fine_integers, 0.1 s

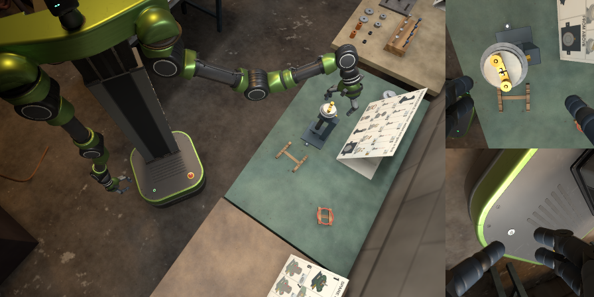R 99 -255 402, -4 54 -84, -72 57 40, 29, tips 0 -24 145, 12 23 147, -12 23 146. L 386 831 1069, 1 1 -100, 96 28 1, 94, tips 0 56 145, 12 -55 147, -12 -55 147. Base. Camera 779 150 2042, -38 14 -92, 39 92 -2
9862,-25491,40226,-11363,26107,7902,2937,0,-2384,14484,1152,2271,14651,-1152,2254,14630,38637,83117,106905,-18792,-25160,-174,9350,0,5577,14527,1152,-5463,14667,-1152,-5504,14679,0,0,0

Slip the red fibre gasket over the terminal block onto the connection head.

9917,-25358,40274,-11369,26136,7877,2889,0,-2388,14480,1151,2278,14647,-1151,2261,14625,38878,83449,106576,-18805,-25179,-57,9404,0,5606,14523,1152,-5499,14664,-1151,-5539,14675,1264,3569,-648
